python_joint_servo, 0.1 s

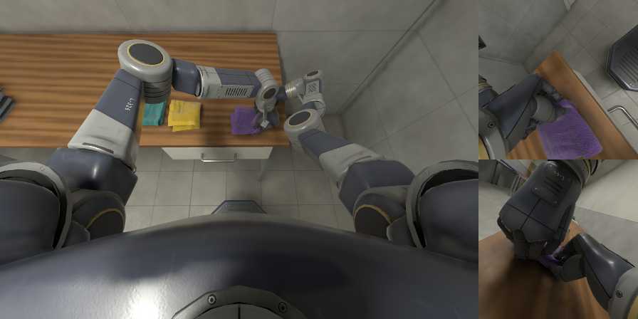R joints -4 55 60 24 9 -100 -115, 558 -87 829, -7 47 -88, 0 88 47, 1, tips 17 34 124, 21 54 127, 2 48 126, -13 47 122, -27 49 109. L joints -8 80 -111 58 94 -55 -26, 470 -87 830, 9 43 -90, 1 90 43, 4, tips 15 -31 125, 22 -50 126, 2 -50 126, -13 -48 122, -27 -49 109. Torso joints 612. Base. Head 0 69. Camera 91 -1 1447, 36 0 -93, 0 -100 0
right.servo_j([-0.064, 0.964, 1.043, 0.421, 0.158, -1.742, -2.000])
right.gripper.move(0.001)
right.move_thumb(0.017, 0.034, 0.124)
right.move_index(0.021, 0.054, 0.127)
right.move_middle(0.002, 0.048, 0.126)
right.move_ring(-0.013, 0.047, 0.122)
right.move_little(-0.027, 0.049, 0.109)
left.servo_j([-0.138, 1.396, -1.942, 1.012, 1.633, -0.955, -0.457])
left.gripper.move(0.004)
left.move_thumb(0.015, -0.031, 0.125)
left.move_index(0.022, -0.050, 0.126)
left.move_middle(0.002, -0.050, 0.126)
left.move_ring(-0.013, -0.048, 0.122)
left.move_little(-0.027, -0.049, 0.109)
torso.move(0.612)
base.move(0.000, 0.000, 0.000)
head.move(-0.001, 1.201)

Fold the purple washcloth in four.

right.servo_j([-0.055, 0.968, 1.040, 0.410, 0.156, -1.738, -2.001])
right.gripper.move(0.000)
right.move_thumb(0.019, 0.067, 0.109)
right.move_index(0.019, 0.029, 0.116)
right.move_middle(0.005, 0.039, 0.120)
left.servo_j([-0.144, 1.393, -1.941, 1.007, 1.632, -0.956, -0.454])
left.gripper.move(0.000)
left.move_thumb(0.019, -0.068, 0.109)
left.move_index(0.019, -0.030, 0.115)
left.move_middle(0.005, -0.040, 0.120)
left.move_ring(-0.013, -0.048, 0.121)
head.move(0.000, 1.199)
